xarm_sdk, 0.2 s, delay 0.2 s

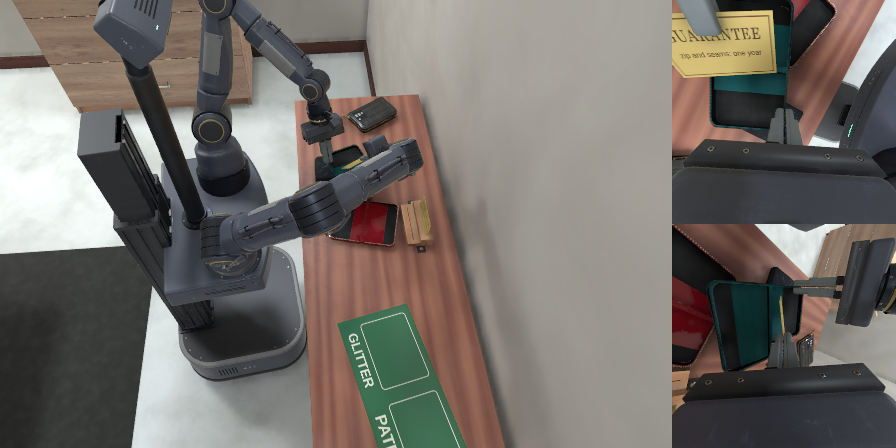R 464 -3 144, -25 64 -73, -29 66 69, 0. L 371 64 94, 8 -33 -94, -97 -25 0, 2. Base. Camera 193 -875 1210, 12 53 -84, 98 -20 1
right.set_servo_cartesian([463.9, -3.2, 143.9, 136.6, 1.0, -157.1])
right.set_gripper_position(0)
left.set_servo_cartesian([370.6, 64.3, 94.2, 179.7, -20.0, -75.6])
left.set_gripper_position(13)
base.move(0.0, 0.0, 0.0)

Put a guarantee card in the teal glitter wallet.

right.set_servo_cartesian([451.7, 16.3, 140.4, 130.2, -0.2, -165.7])
left.set_servo_cartesian([371.0, 64.0, 94.4, 179.9, -20.1, -75.6])
left.set_gripper_position(1)
